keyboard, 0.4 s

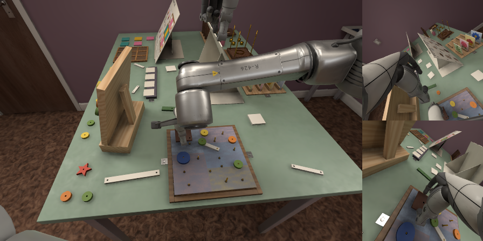R -1 456 378, -1 100 0, -9 0 100, 31, tips 14 18 124, 16 81 124, 7 49 68, -11 47 60. L 90 161 449, 0 100 0, 9 0 -100, 24, tips 15 -23 122, 17 -79 123, 6 -47 80, -11 -43 71. Base. Head 12 46. Camera 514, 0 72 69, 100 0 0

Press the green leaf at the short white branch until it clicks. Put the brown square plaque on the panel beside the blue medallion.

R> d1 f8 k1 j1 x15 L> d1 s1
